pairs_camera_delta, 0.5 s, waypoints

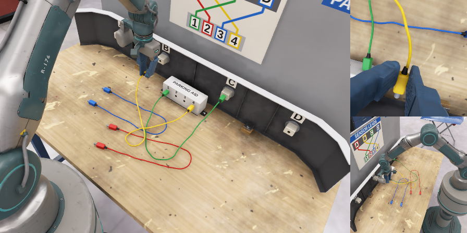R -120 -173 1016, -7 67 74, -79 -50 37, 15. Base. Camera 1594, 9 -66 -75

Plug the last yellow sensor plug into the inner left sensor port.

position x=+22 y=-39 z=+39 rotation rx=+0.6 ry=-0.3 rz=+0.3 grip=-15 | base forward=+0 left=+0 turn_left=+0.0
